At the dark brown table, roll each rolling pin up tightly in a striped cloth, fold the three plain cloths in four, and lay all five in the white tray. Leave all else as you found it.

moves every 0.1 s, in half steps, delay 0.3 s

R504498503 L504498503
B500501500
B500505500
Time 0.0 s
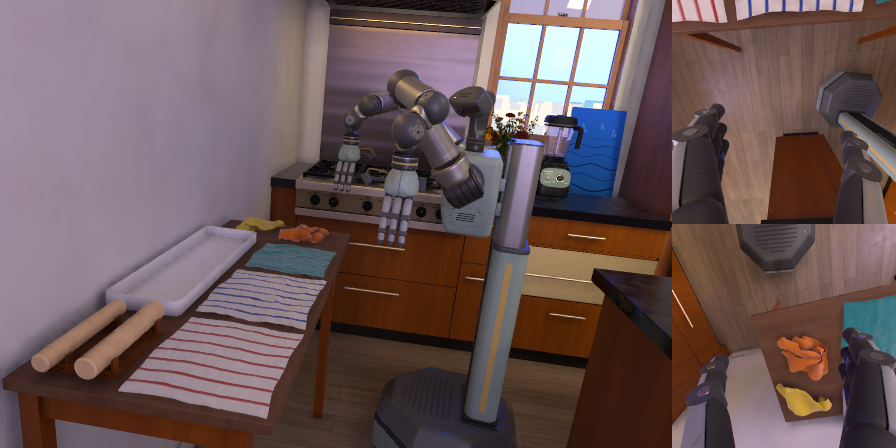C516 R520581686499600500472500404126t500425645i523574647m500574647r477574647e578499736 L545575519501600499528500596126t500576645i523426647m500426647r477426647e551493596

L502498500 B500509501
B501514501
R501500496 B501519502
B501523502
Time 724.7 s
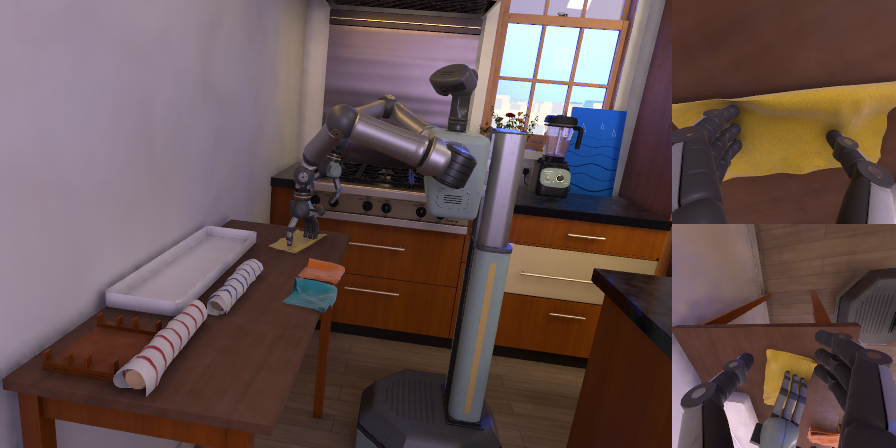C516 R497601718479598494597520485070t500455645i523543646m500543646r477543647e559511775 L481632665502600501438502421099t500559645i523442647m500442647r477442647e510520605

L515504482502530498500e495512477
L515502482500528498500e496508481
L517502482500528498500e500498488
L517502482502530498500t500499500
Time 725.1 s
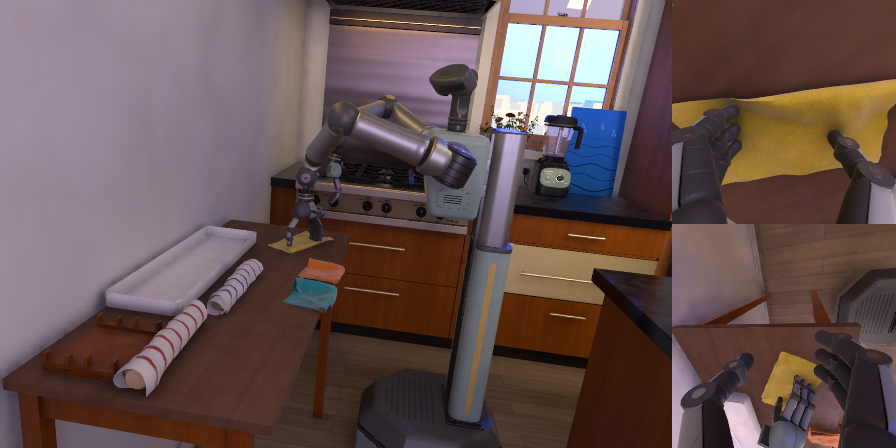C516 R497601718479598494597520485070t500455645i523543646m500543646r477543647e559511775 L484632662501600501423502437101t500561645i523442647m500442647r477442647e510519602

L518502484502530498500
L518502484500528498500e498506488
L518502484500526498500t500497501e494516483
L516502484500526498500
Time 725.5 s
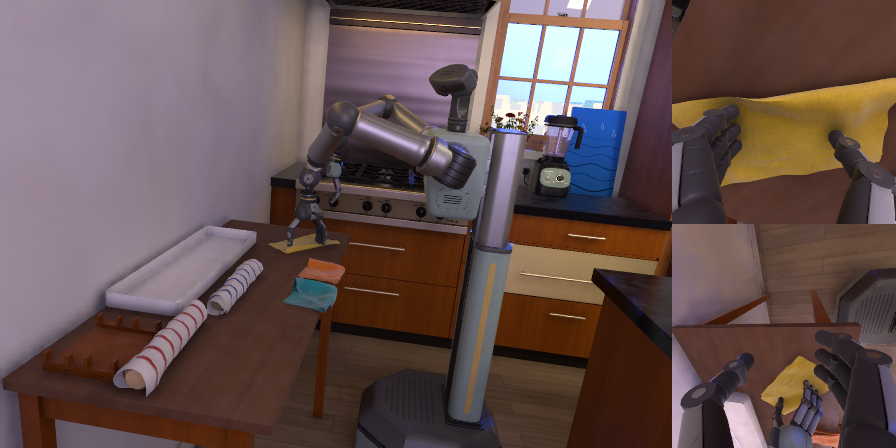C516 R496601718479598494597520485070t500455645i523543646m500543646r477543647e559511775 L486632659502600501411502455102t500562644i523442647m500442647r477442647e510518599

L518502484500528498500t500497501
L518502484500526498500t500496501i500500499
L518502486500524498500t500496501
L516502486500524498500t500495501
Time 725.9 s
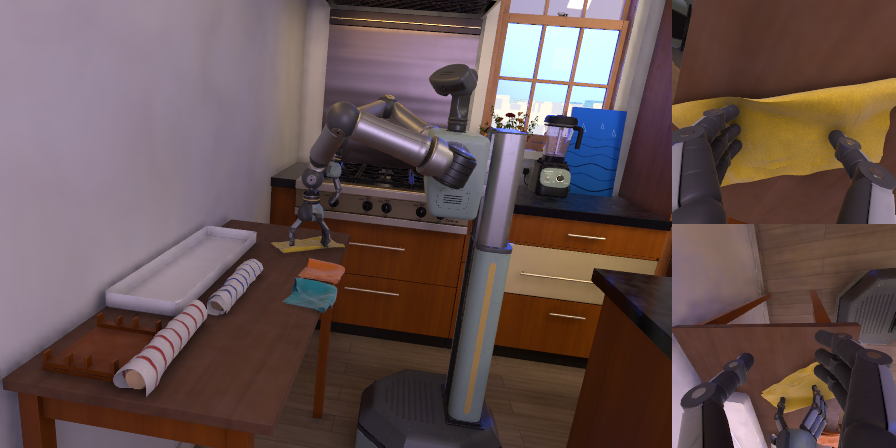C516 R496601718479598494597520485070t500455645i523543646m500543646r477543647e559511775 L489632656502600500403502474102t500562644i523442647m500442647r477442647e510518596

L516502488500524498500
L516502488500522498500t500495501e499506492
L516502488500520498500i500500501e496516485
L514502488500518498500e496514487
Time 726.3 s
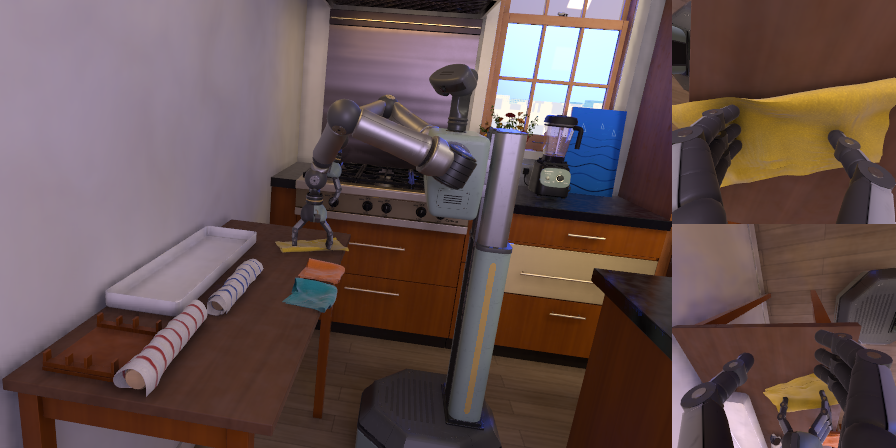C516 R497601718479598494597520485070t500455645i523543646m500543646r477543647e559511775 L492632653502600500400502492101t500561645i523442646m500442647r477442647e511516595

L513502490498518498500t500496501
L513502490498516498500
L513502492500512498500
R502498498 L509502495500508498500
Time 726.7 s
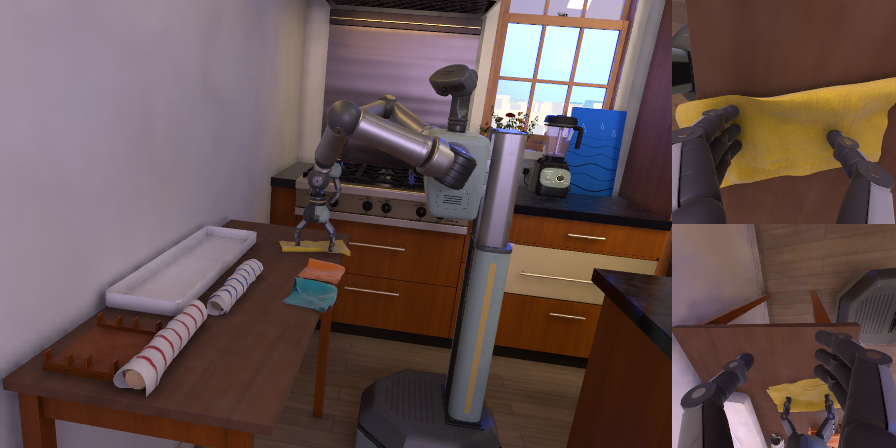C516 R496601718479598494597520485070t500455645i523543646m500543646r477543647e559511775 L495632651502600500400502506100t500560645i523442647m500442647r477442647e510517592

hold
hold
hold
L504504497500500500500i500500499
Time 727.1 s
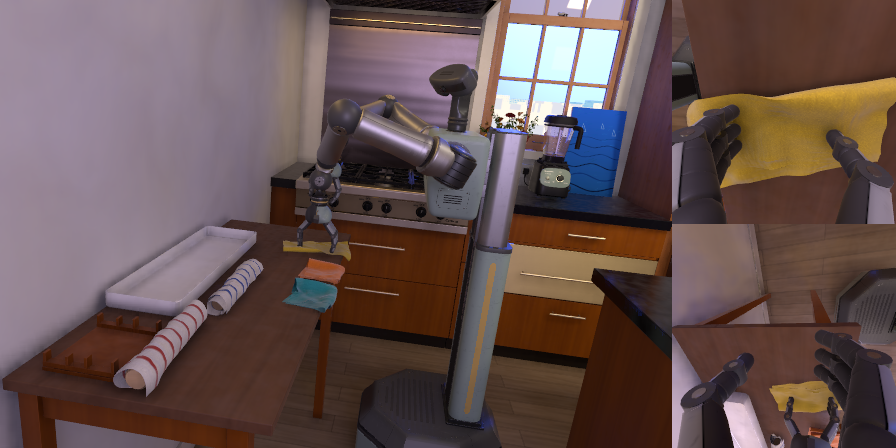C516 R497601718479598494597520485070t500455645i523543646m500543646r477543647e559511775 L496632651502600499401502514099t500559645i523442647m500442647r477442647e511517591

L504506497500500502500
Lt500498500
hold
L504506497500502500500
L504504499t500499500i500500501
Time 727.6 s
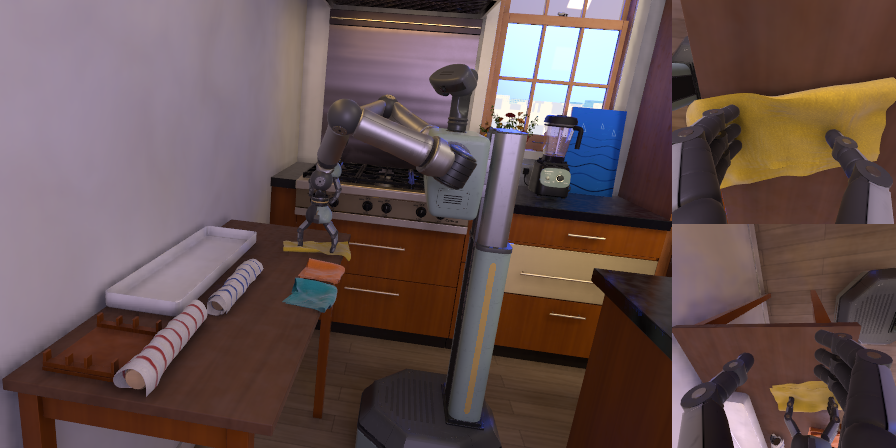C516 R497601718479598494597520485070t500455645i523543646m500543646r477543647e559511775 L496632651501600499401501514098t500558645i523442646m500442647r477442647e511517591

L504504499500506500500r500501500
L504504501500508500500t500499500
L504504503500510502500t500501500
L505504505500512502500
L505506505500514500500i500501500
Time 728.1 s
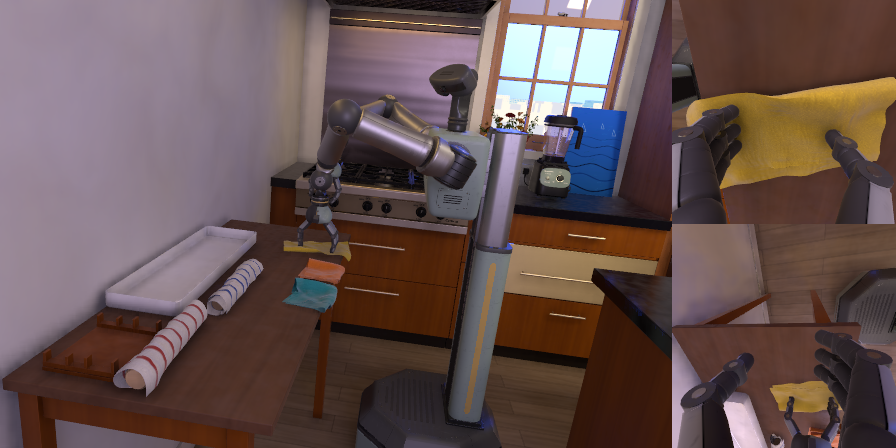C516 R497601718479598494597520485070t500455645i523543646m500543646r477543647e559511775 L496632651501600500401501517098t500558645i523442647m500442647r477442647e511517591

L505506505500518500500r500499500
L505504507500520502500i500502500
L505504507500518502500
L503504504500512500500
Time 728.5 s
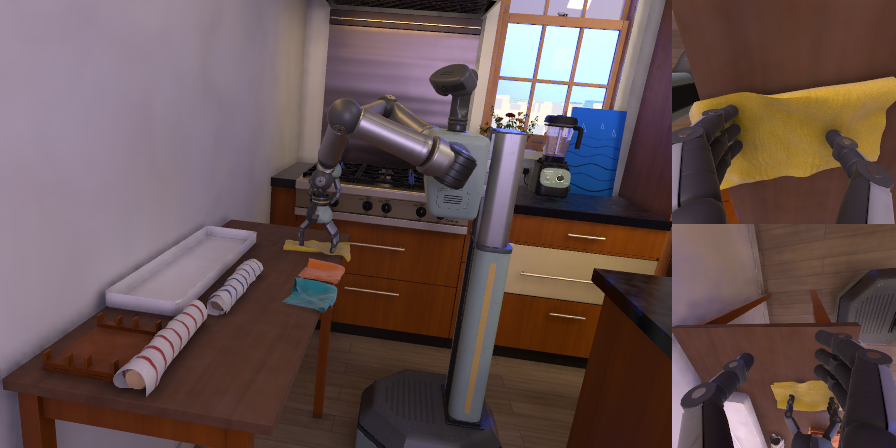C516 R497601718479598494597520485070t500455645i523543646m500543646r477543647e559511775 L497632652501600499403501526099t500559645i523441647m500442647r477443647e511516593

L504504501
Lt500501500m500501500r500499500
hold
hold
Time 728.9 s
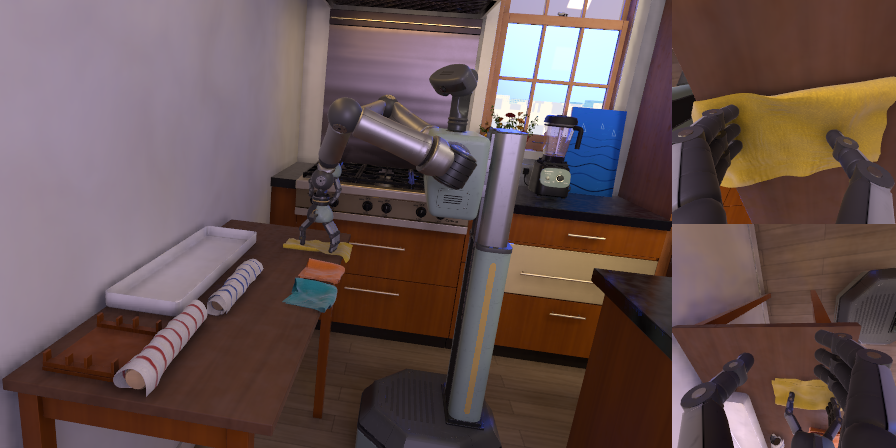C516 R497601718479598494597520485070t500455645i523543646m500543646r477543647e559511775 L497632654501600499407501536100t500559645i523442646m500441646r477442647e511516595

hold
L504498499t500503500i500499500m500498500r500496500
L504490499t500506500i500495501m500495501r500493500
L502484498t500507500i500495500m500495500r500495500
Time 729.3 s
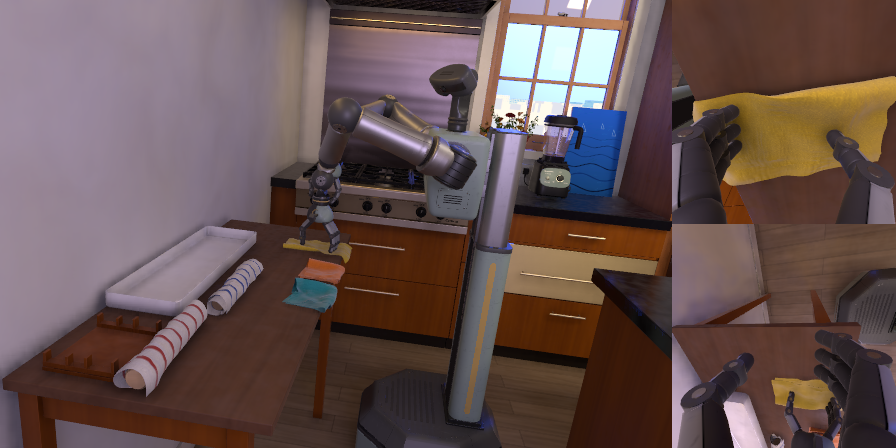C516 R497601718479598494597520485070t500455645i523543646m500543646r477543647e559511775 L497632653501600499407501536100t500560645i523442646m500442646r477442646e511516595

L502480498t500503500r500498500
L502482498
L502484498t500499500
L502486498500504500500
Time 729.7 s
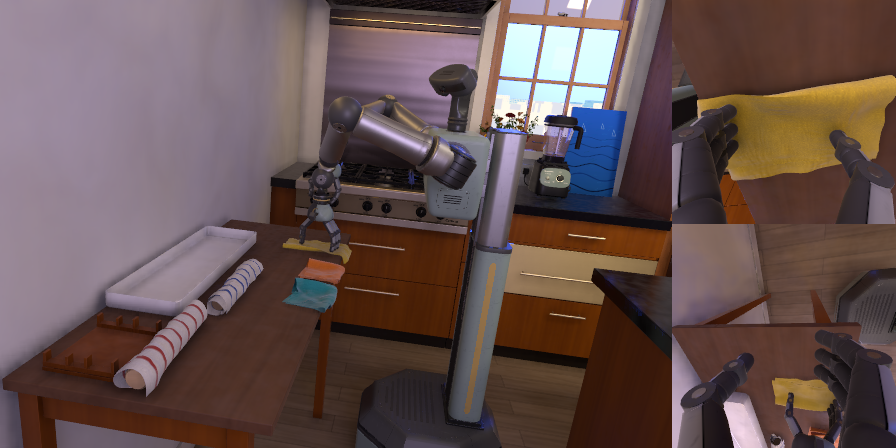C516 R496601718479598494597520485070t500455645i523543646m500543646r477543647e559511775 L497630653501600499407501536110t500566645i523438647m500437647r477437647e512514594

L504486499500510500500e506486503
L508486499500518500500e508482503
L510486499500526502500
L514486502500530500500
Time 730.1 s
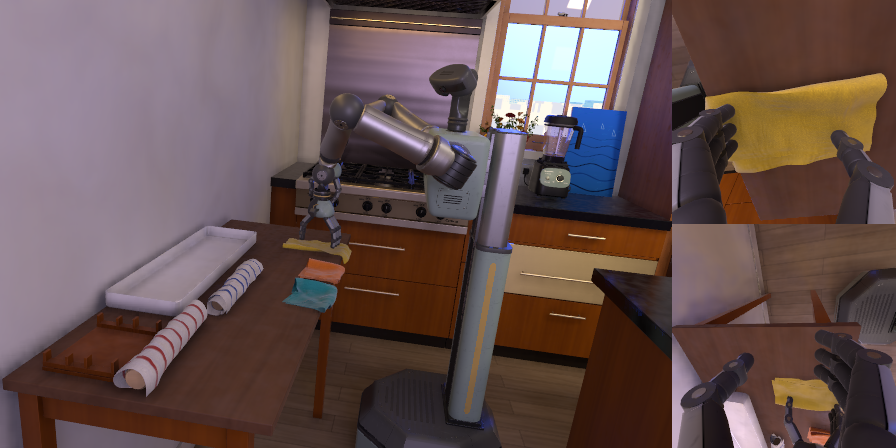C516 R496601718479598494597520485070t500455645i523543646m500543646r477543647e559511775 L498627654501600499408501538110t500565645i523437647m500437647r477437647e513511594

L514486502500534500500
L514490500502538500500
L516492500500538500500
L514492500500536500500
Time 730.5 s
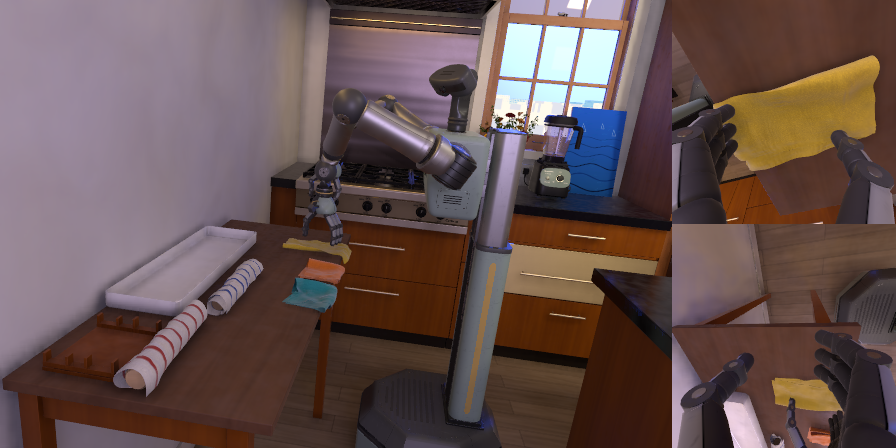C516 R497601718479598494597520485070t500455645i523543646m500543646r477543647e559511775 L500624654501600499417501556110t500565645i523437647m500437647r477437647e514508595

L514494500500534500500
L514498498500532500500
L512500498500530500500e505490509
L510500499500528500500
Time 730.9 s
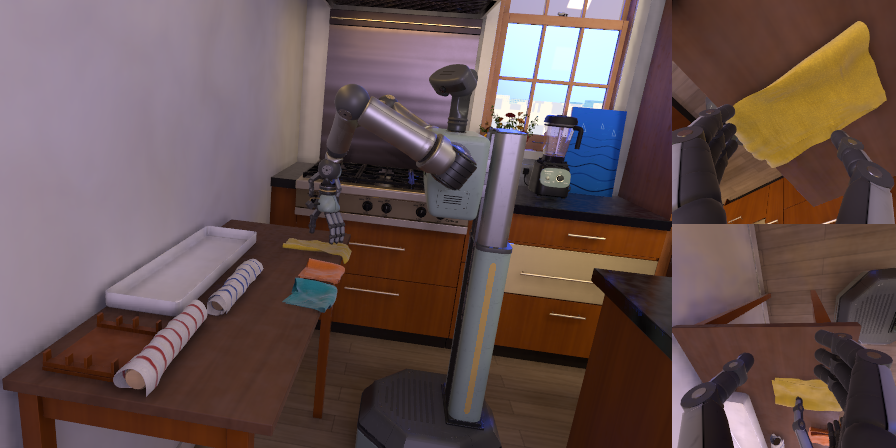C516 R496601718479598494597520485070t500455645i523543646m500543646r477543647e559511775 L502623654501600499436501577110t500565645i523437647m500437647r477437647e516505595

L512498500500528500500
L512498498500528500500
L512500498500530502500
L512500500502530500500
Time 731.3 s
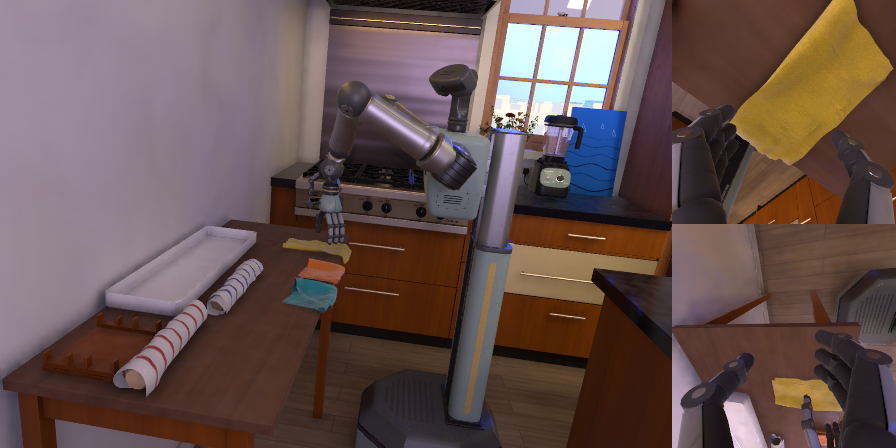C516 R497601718479598494597520485070t500455645i523543646m500543646r477543647e559511775 L505623654501600499455501589110t500565645i523437647m500437647r477437647e517503597

L512500500500528500500
L512500498500528500500
L512502498500530500500e496504499
L512502498500528500500e491514493
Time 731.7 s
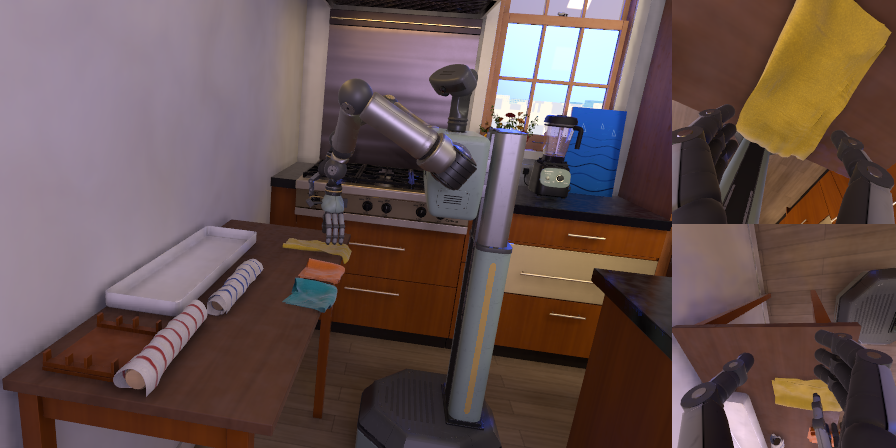C516 R497601718479598494597520485070t500455645i523543646m500543646r477543647e559511775 L507623654500600499476501597110t500565645i523437647m500437647r477437647e517502597

L512504498500528500500e493512495
L512504498500530500500
L512504498500528500500
L508502497500516500500
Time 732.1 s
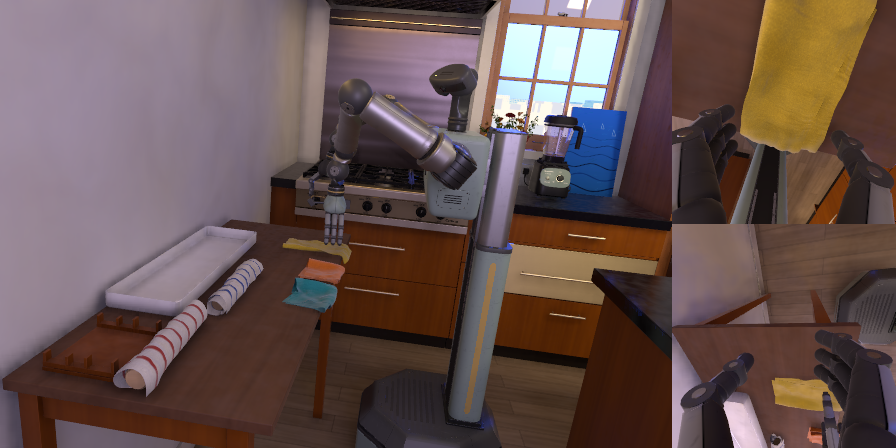C516 R497601718479598494597520485070t500455645i523543646m500543646r477543647e559511775 L509623654500600499498501600110t500565645i523437647m500437647r477437647e517503597

hold
hold
hold
hold
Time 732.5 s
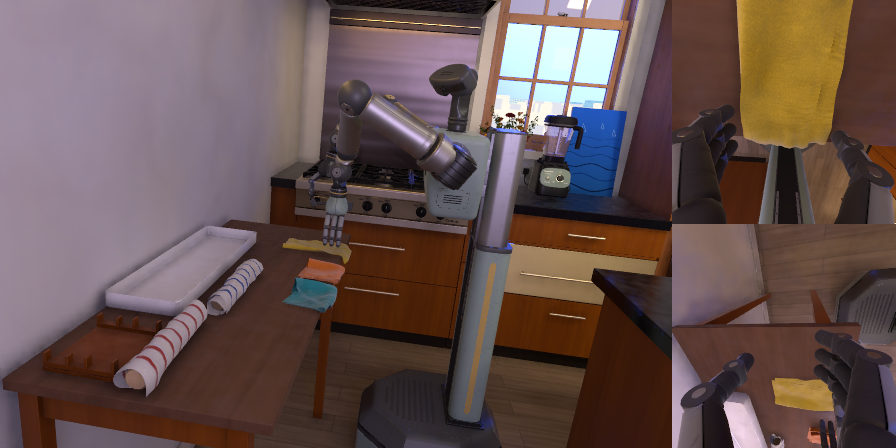C516 R497601718479598494597520485070t500455645i523543646m500543646r477543647e559511775 L511624654500600499514501599110t500565645i523437647m500437647r477437647e517503597

L504506503498500502500t500497500i500503500m500503500r500503500
L507512505494500503500t500496501i500502501m500502501r500502501
L507514507492500501500t500499500i500501500m500501500r500501500
L505514505494500501500t500499500i500501500m500501500r500501500
L506514501t500495501i500503500m500503500r500503500
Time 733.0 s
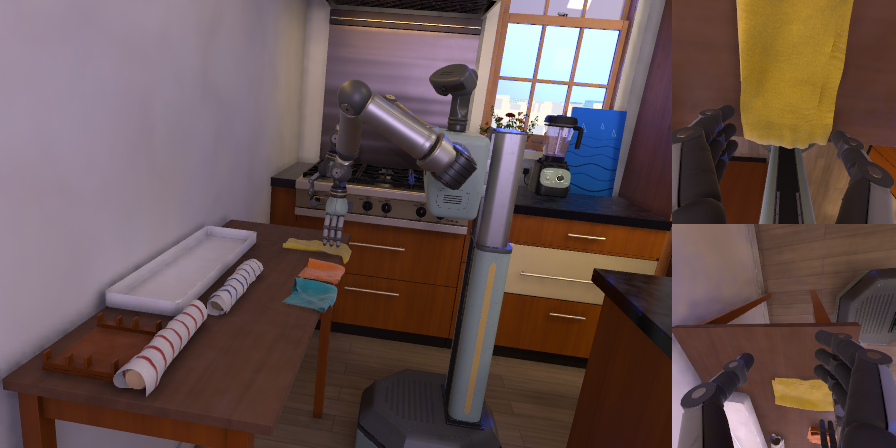C516 R497601718479598494597520485070t500455645i523543646m500543646r477543647e559511775 L511625654499600497514503599108t500564645i523438647m500438647r477438647e516504600

L506514499498500500500t500500499i500501500m500501500r500500499
L504514499500500500500t500498500i500501500m500501500r500501500
L502514498502500500500t500501500i500499500
L502512498504500501500
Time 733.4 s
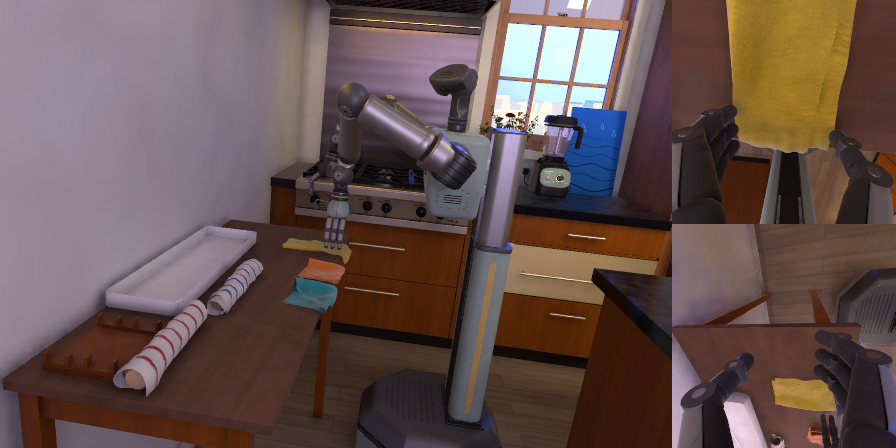C516 R496601718479598494597520485070t500455645i523543646m500543646r477543647e559511775 L512629655499600493514507599103t500561645i523440647m500440647r477440647e516506605

L502510498506500499500
L503506496
L503504496m500499500
hold
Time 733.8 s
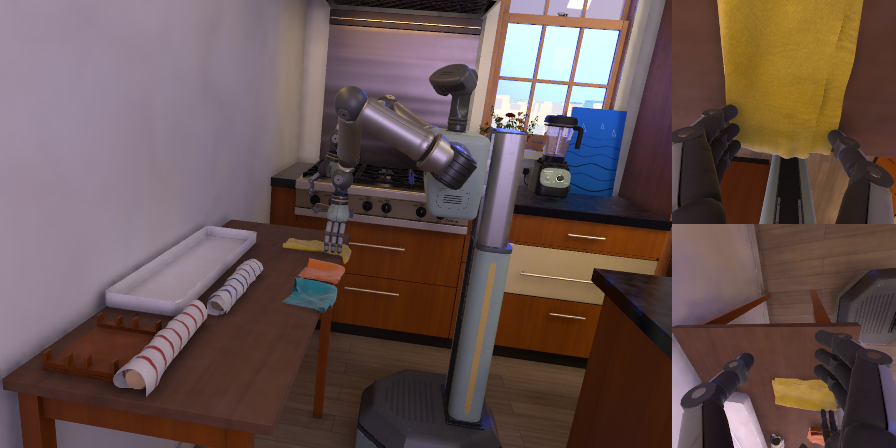C516 R496601718479598494597520485070t500455645i523543646m500543646r477543647e559511775 L513632656499600495514505599103t500561645i523440647m500441647r477440647e514508603

hold
L502502500t500496500i500503500m500503500r500503500
L504502503t500493500i500506500m500507500r500506500
L503502504t500490500i500509500m500510500r500510500
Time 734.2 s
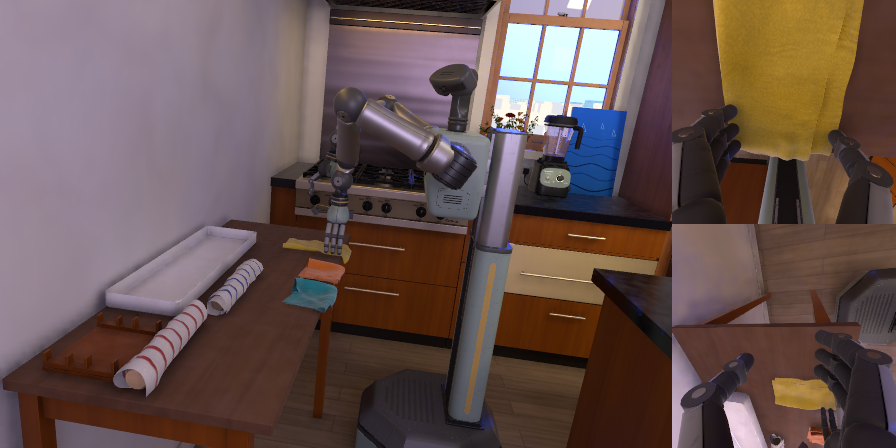C516 R497601718479598494597520485070t500455645i523543646m500543646r477543647e559511775 L513632655500600497514503599104t500562645i523440647m500440647r477440647e514508602

L503502504t500490500i500511500m500511500r500511500
L504502503496500501500t500491500i500512500m500511500r500511500
L504502503t500492500i500505500m500505500r500505500
L504502503t500491500i500504500m500505500r500505500
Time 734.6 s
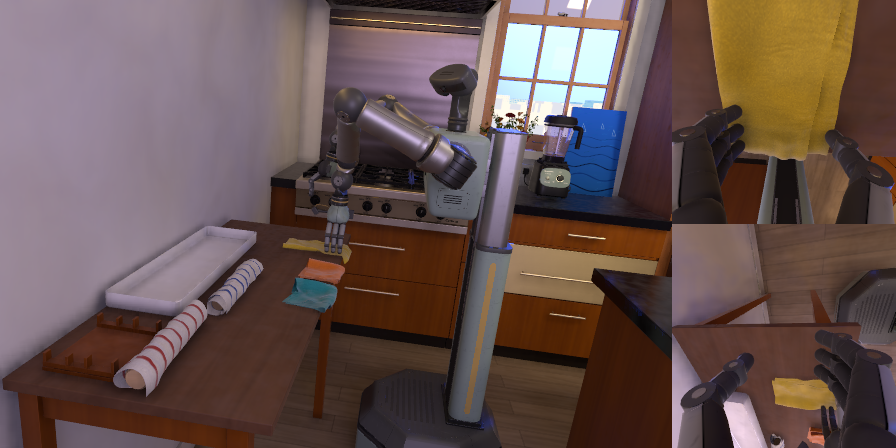C516 R497601718479598494597520485070t500455645i523543646m500543646r477543647e559511775 L513632657500600497514503599089t500556645i523448647m500449647r477449647e514509603

L502502502t500496501i500501500m500501500r500501500
L502502502i500504500m500504500r500504500
L504502503t500493501i500507500m500506500r500506500
L503502504t500490500i500509500m500508500r500508500
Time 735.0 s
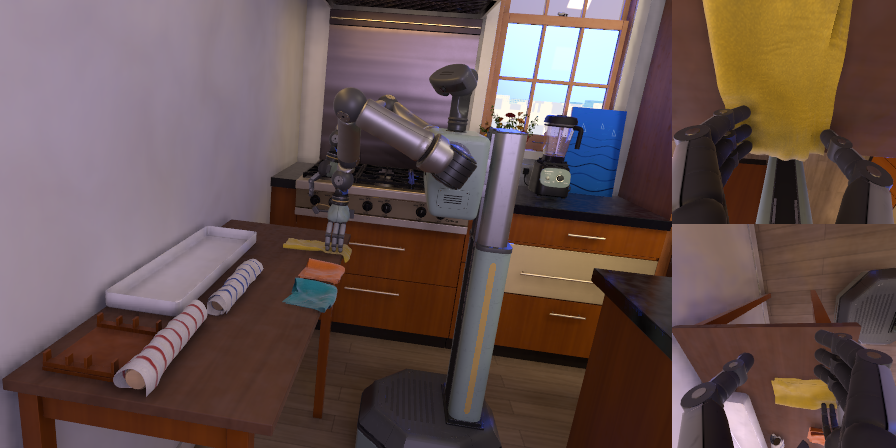C516 R497601718479598494597520485070t500455645i523543646m500543646r477543647e559511775 L513632658499600496514504599077t500551645i523455647m500456647r477456647e514509605

L503504504t500489499i500508499m500508499r500508499
Lt500490499i500507499m500507499r500507499
Lt500493500i500505500m500506500r500506500
Li500504500
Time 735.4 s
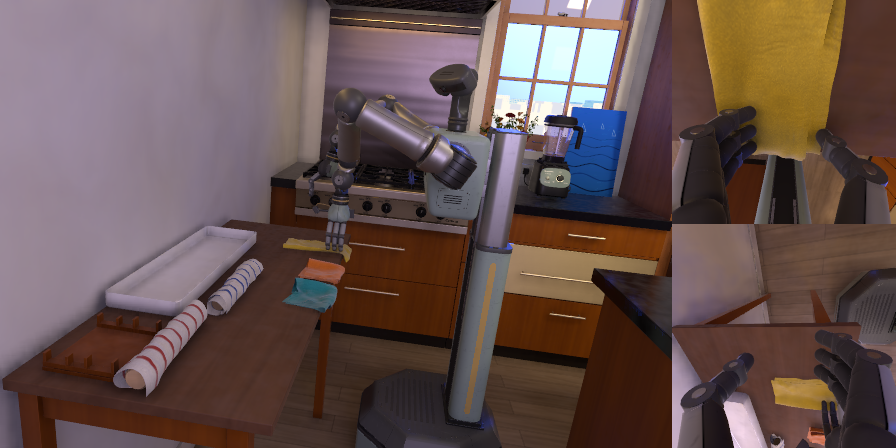C516 R497601718479598494597520485070t500455645i523543646m500543646r477543647e559511775 L513632660499600497514504599064t500545645i523463647m500463647r477463647e514509607

L501502494i500503500m500503500r500503500
Lt500497500m500502500
Li500502500r500502500
Lt500498500
hold
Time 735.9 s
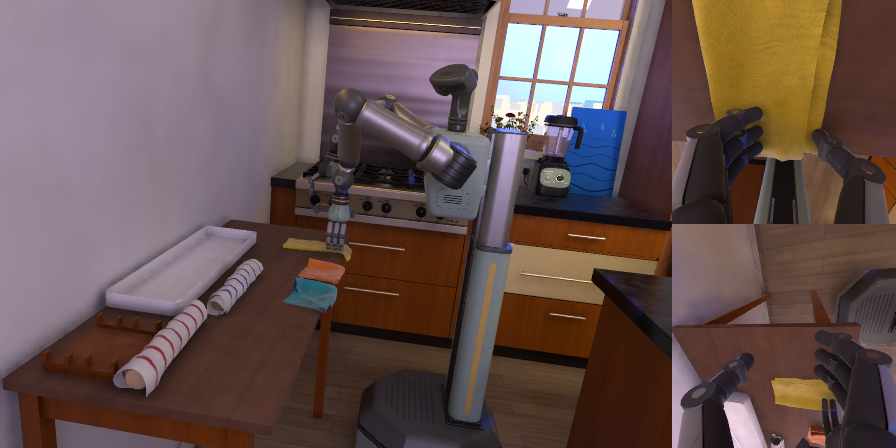C516 R497601718479598494597520485070t500455645i523543646m500543646r477543647e559511775 L513632660499600497514504599055t500541645i523468646m500468646r477468646e514509607

Lt500499500
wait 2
L502502500490500501500t500499500i500498500m500499500r500499500
L501500504484500502500t500506501i500489502m500490502r500490502
L502498500484500502500t500515501i500477501m500478501r500477501
L503500496488500502500t500519501i500474500m500474500r500473500
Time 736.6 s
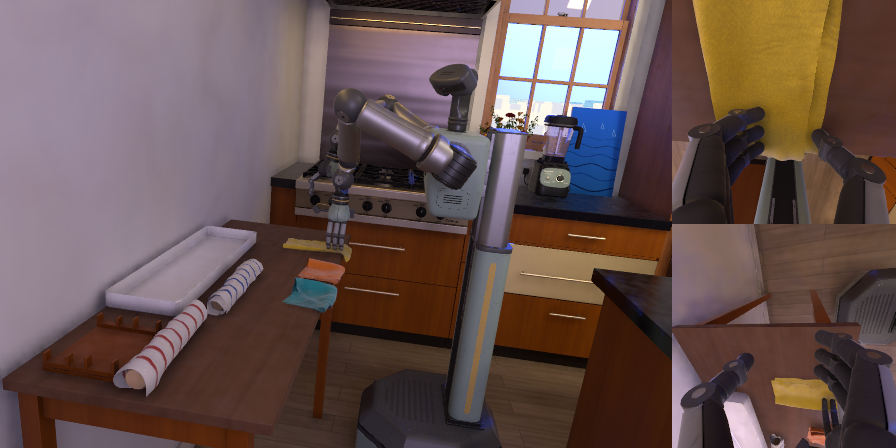C516 R497601718479598494597520485070t500455645i523543646m500543646r477543647e559511775 L513632660499600494514506599054t500541645i523470646m500469646r477470646e515509609

L503502494490500503500t500521500
L503502494492500501500t500521499
L503504496492500501500t500521497m500496499
L501504494492500501500t500518497
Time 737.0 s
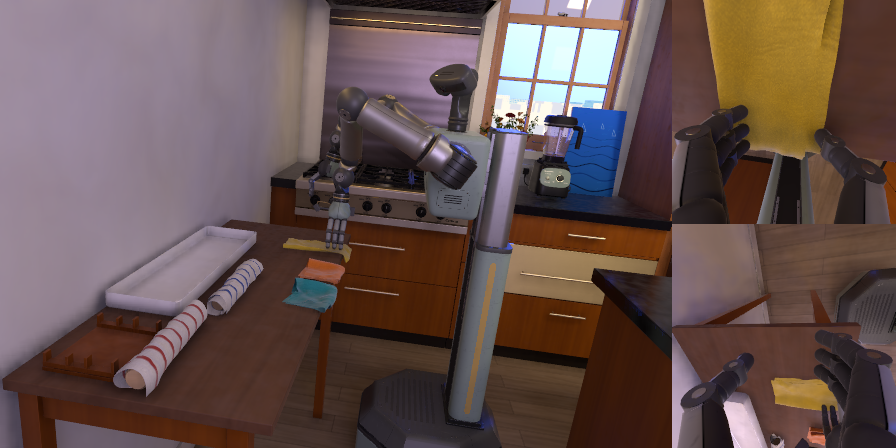C516 R497601718479598494597520485070t500455645i523543646m500543646r477543647e559511775 L513630660498599486514514598085t500548646i523445647m500445647r477445647e516508614

L501506494t500515496
L503506492498500500500
L503506492
L501504490500500500500t500504499
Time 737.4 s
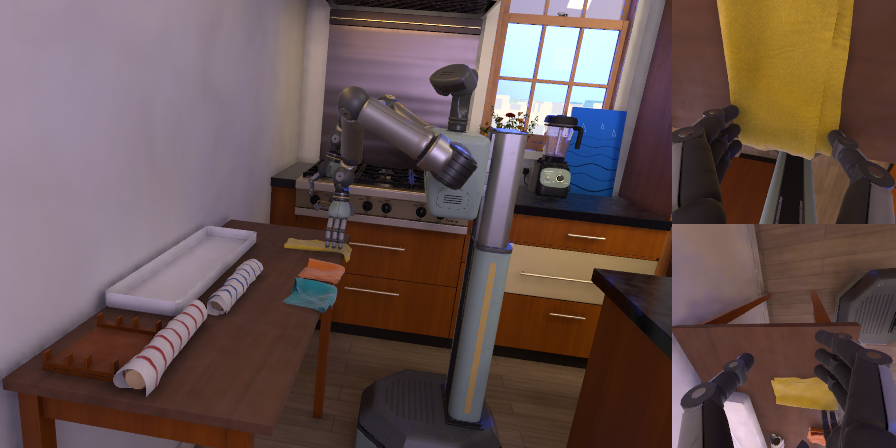C516 R497601718479598494597520485070t500455645i523543646m500543646r477543647e559511775 L513630659497599484514517598105t500565644i523442647m500442647r477441647e517507615

L501502490t500501500
L501502490500500500500t500498501
L501504490506500499500t500495502
L502508488512500498500t500493502e493502465
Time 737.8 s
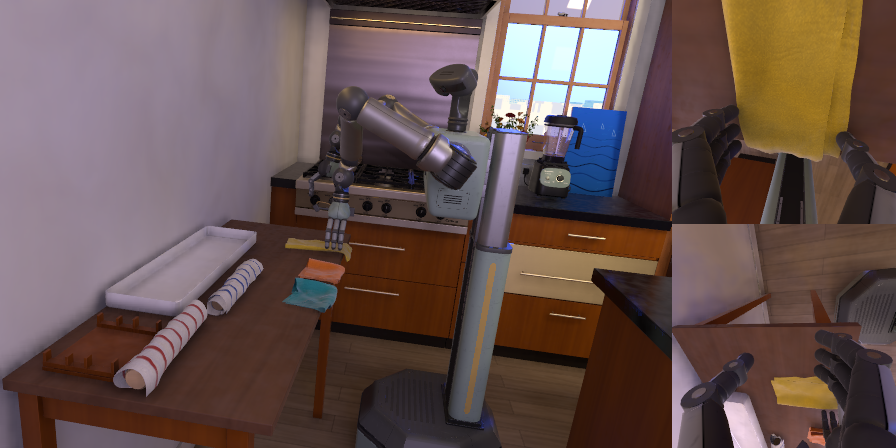C516 R497601718479598494597520485070t500455645i523543646m500543646r477543647e559511775 L513631657498599485514515598112t500571642i523442647m500441646r477441647e516507613

L500510488514500498500t500492503
L499508492514500500500t500491503i500501500m500502500r500501500
L501506494508500499500t500488503i500504501m500504501r500503501
L503502496t500486503i500506501m500506501r500505501
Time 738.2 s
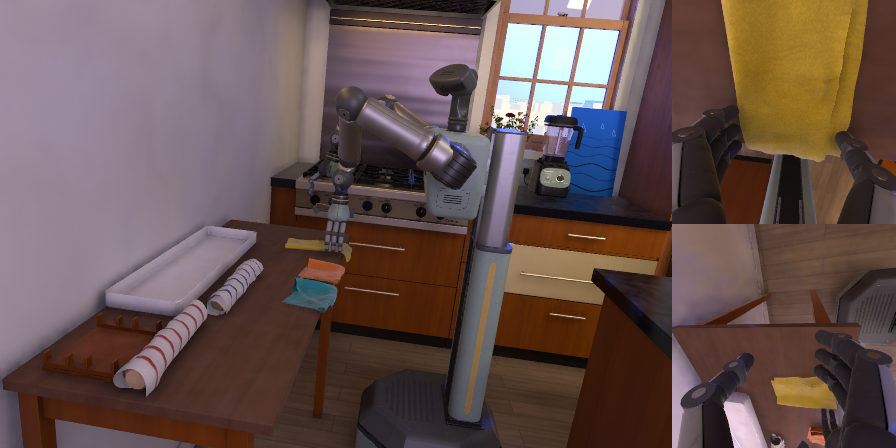C516 R497601718479598494597520485070t500455645i523543646m500543646r477543647e559511775 L513632656499600493514507599108t500568643i523442647m500441646r477441647e515508606

Lt500488502
Lt500492501i500502500
Lt500496500m500500499r500501499
Lt500495500i500501499m500501499r500501499
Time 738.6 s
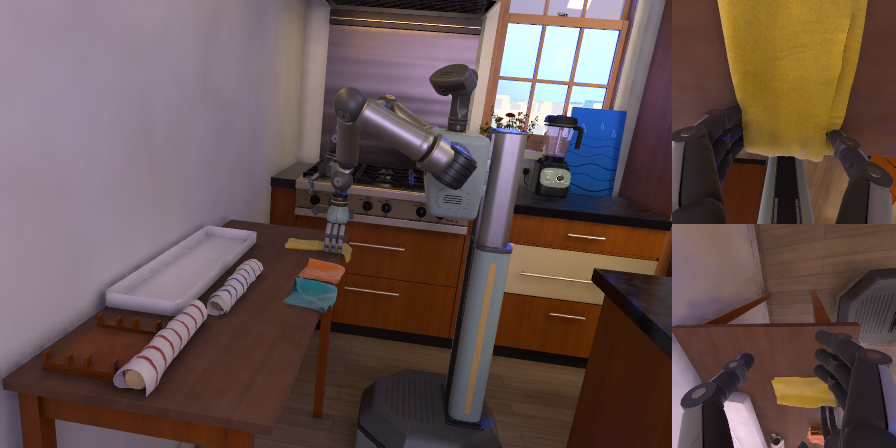C516 R497601718479598494597520485070t500455645i523543646m500543646r477543647e559511775 L513632656500600498514502599095t500559646i523446647m500446647r477445648e514508602

L502504498t500490500i500504500m500504500r500504500
L502502502t500488500i500506500m500506500r500505500
L504502503t500488500i500506500m500506500r500506500
L504504503t500489500i500506500m500505500r500506500
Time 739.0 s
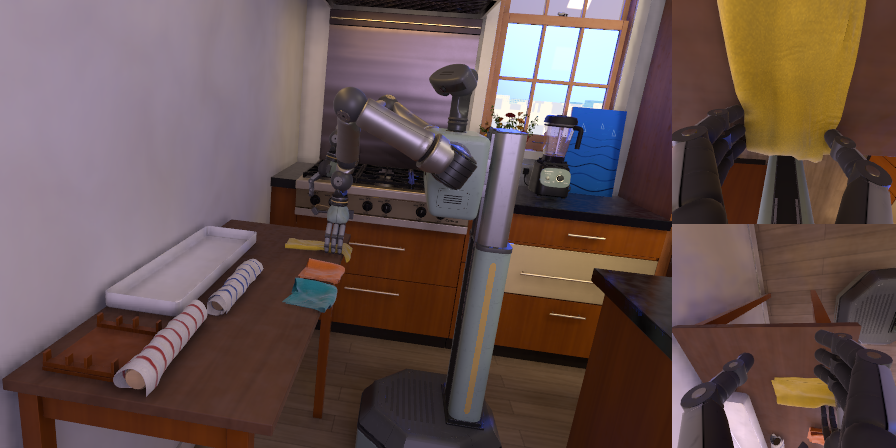C516 R497601718479598494597520485070t500455645i523543646m500543646r477543647e559511775 L513632656500600498514502599090t500556645i523448647m500448647r477447647e514508602

L504504503t500490500i500505500m500505500r500505500
L502504500t500491500i500505500m500505500r500505500
L502504500t500491500i500505500m500505500r500505500
L504504501t500494500
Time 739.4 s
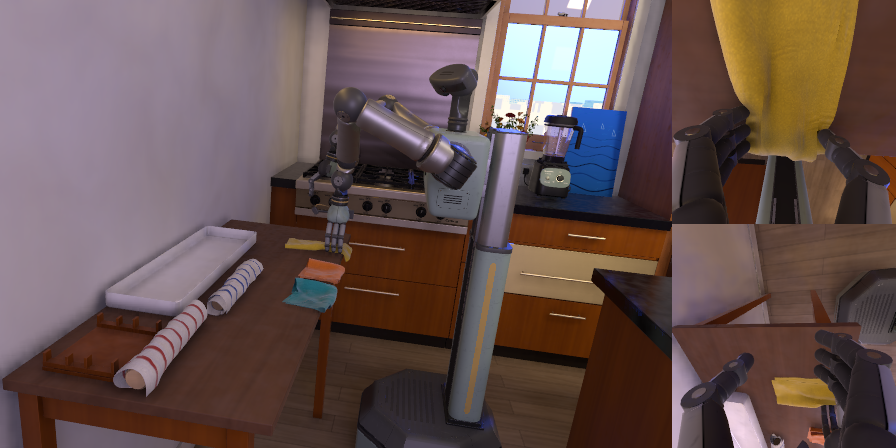C516 R497601718479598494597520485070t500455645i523543646m500543646r477543647e559511775 L513632658500600498514502599076t500548645i523454647m500454647r477453647e514508604

Lt500496500
Li500502500m500503500r500504500
Lm500502500
Lt500498500
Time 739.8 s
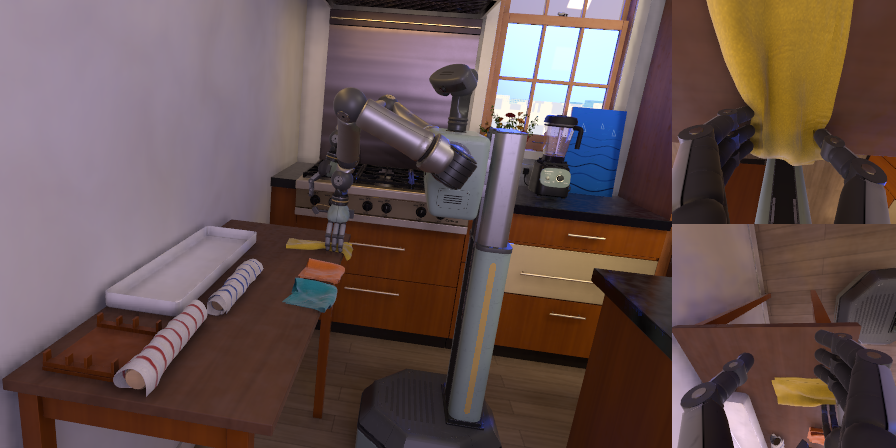C516 R497601718479598494597520485070t500455645i523543646m500543646r477543647e559511775 L513632659500600498514502599068t500544645i523459647m500459647r477456647e514509604

hold
hold
L502504500t500499500m500499500r500501500
L504504503t500505500i500494500m500493500r500495500
L502504500t500514500i500485500m500484500r500486500
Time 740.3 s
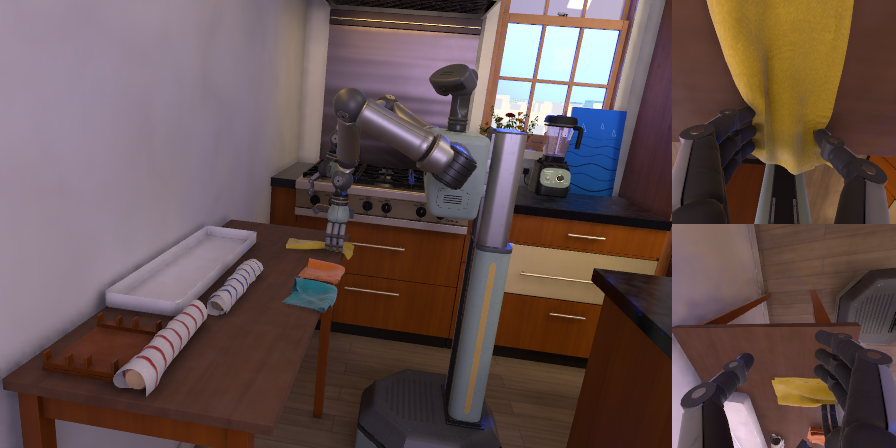C516 R497601718479598494597520485070t500455645i523543646m500543646r477543647e559511775 L513632659500600498514502599066t500545645i523460647m500460647r477458647e514509605

L503504496t500517501i500480500m500480500r500483500
L501504494t500518500i500482499r500483499
L501504494t500518499i500491499r500490499
L501504494t500515497i500497499r500496499
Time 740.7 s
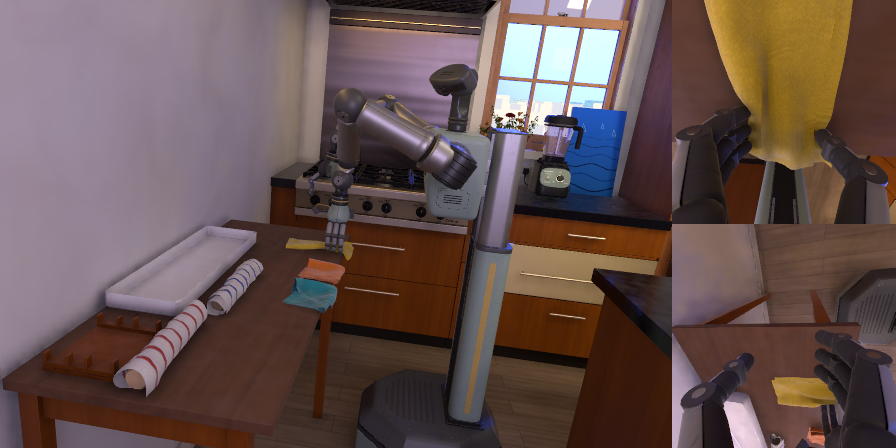C516 R497601718479598494597520485070t500455645i523543646m500543646r477543647e559511775 L513632658500600498514502599086t500551645i523447648m500447647r477447647e514509605

L501502494t500512498
L501502494t500507498
L501500494t500503499
L501500492
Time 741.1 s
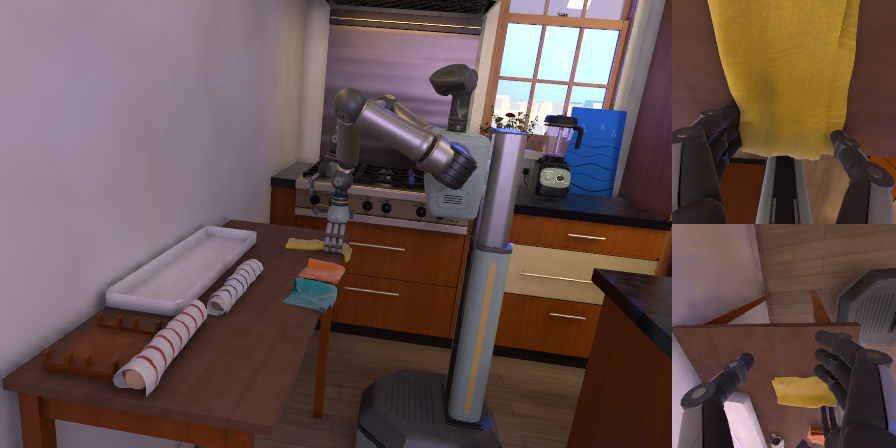C516 R496601718479598494597520485070t500455645i523543646m500543646r477543647e559511775 L513633657500600498514502599110t500567644i523439647m500440647r477439646e514509604

L501500492t500498500
L501500492500500500500t500496501
Lt500495501
Lt500494501
